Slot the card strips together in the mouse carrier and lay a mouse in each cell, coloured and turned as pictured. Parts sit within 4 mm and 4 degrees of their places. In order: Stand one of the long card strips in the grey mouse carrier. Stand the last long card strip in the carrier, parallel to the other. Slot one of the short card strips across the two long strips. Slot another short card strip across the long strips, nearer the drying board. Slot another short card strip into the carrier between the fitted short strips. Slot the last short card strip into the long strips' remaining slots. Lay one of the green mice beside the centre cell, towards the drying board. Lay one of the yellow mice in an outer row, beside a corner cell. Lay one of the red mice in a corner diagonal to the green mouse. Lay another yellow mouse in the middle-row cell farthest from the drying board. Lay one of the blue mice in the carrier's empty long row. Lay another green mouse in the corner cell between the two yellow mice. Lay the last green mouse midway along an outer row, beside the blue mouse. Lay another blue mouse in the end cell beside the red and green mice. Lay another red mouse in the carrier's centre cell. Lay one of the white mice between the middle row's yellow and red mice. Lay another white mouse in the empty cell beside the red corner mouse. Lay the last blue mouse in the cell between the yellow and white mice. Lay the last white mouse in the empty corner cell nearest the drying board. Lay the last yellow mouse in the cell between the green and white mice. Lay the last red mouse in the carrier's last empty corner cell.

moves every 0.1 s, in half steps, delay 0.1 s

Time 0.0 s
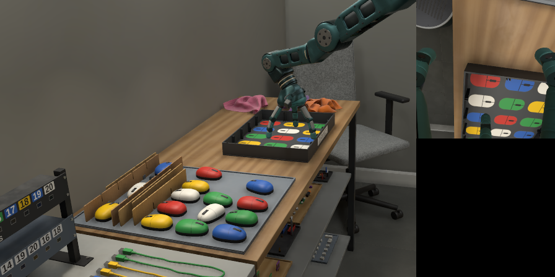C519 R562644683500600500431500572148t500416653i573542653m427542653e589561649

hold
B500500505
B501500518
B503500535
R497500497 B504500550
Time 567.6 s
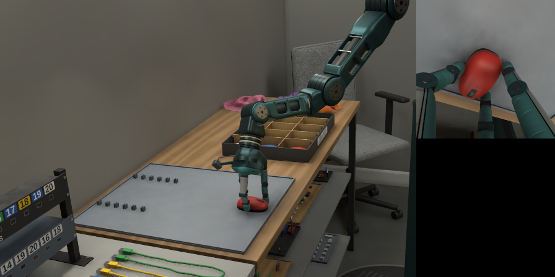C519 R521666604503600508543491590061t500458657i532518664m467519664e583601649

R501502502501500497500t500510502
Rt500514500m503499500
Ri498499500
hold
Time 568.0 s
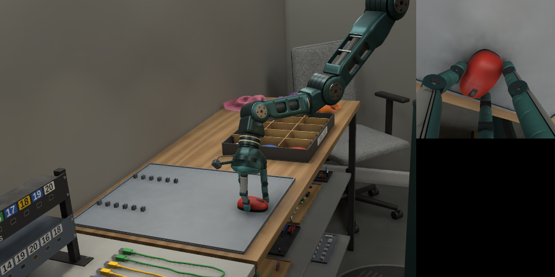C519 R520666604504600507543492590061t500460660i533519664m466519664e582601649

hold
R504498505
R503488503t500510499
R501474502502500499500
R500462500i497498500m506497500
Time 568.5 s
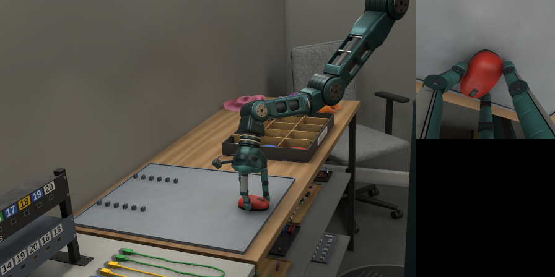C519 R521665605504600508543491590061t500462660i533519664m465520664e583601649

R500458500i496498500
R500462500i496498500m507496500
R500476500
R500492500
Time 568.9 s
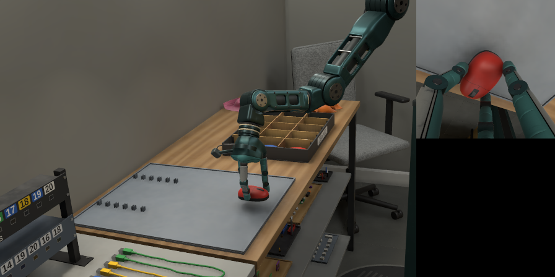C519 R521656605504600508543491590061t500462660i533519664m465520664e582601649

hold
hold
R500488500
R499476503
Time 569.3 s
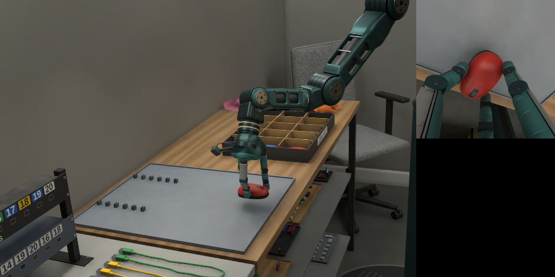C519 R521655605504600509543490590061t500462660i533519664m465520664e582601649

R493472517500496500500
R487474538501490497500
R479478566500484494500
R473482591498478494500
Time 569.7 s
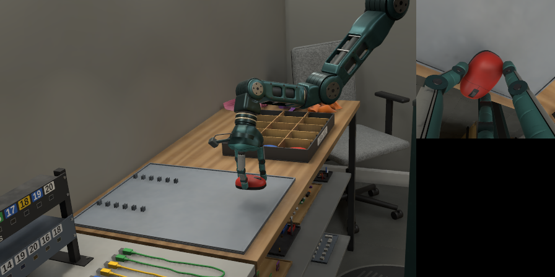C519 R519650610505599509538490592061t500462660i533519664m465520664e581601651

R467490620498470494500
R463496640498462494500
R462500649499456498500
R463504651501452502500
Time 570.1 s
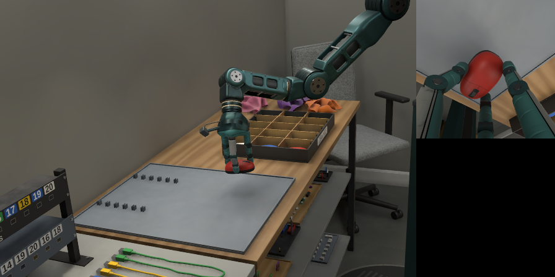C519 R511648637506599509515490598061t500462660i533519664m465520664e574599664

R464504650502450506500
R466504648506446511500
R466504648509442516500
R466504648515436520500
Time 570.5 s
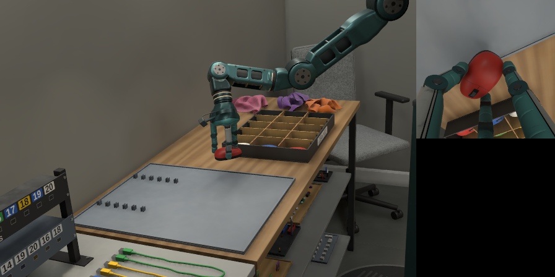C519 R502649674493599513471486595061t500462660i533519664m465520664e567593683

R467504645520432523500
R470504642524428524500
R477502631528424520500
R487498622528422516500
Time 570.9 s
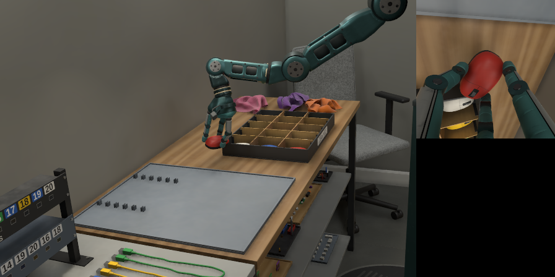C519 R496650706469593518432464564061t500462660i533519664m465520664e567591695

R501496613528420508500
R514494607527420500500
R528492600525422488500
R542492598524422477500
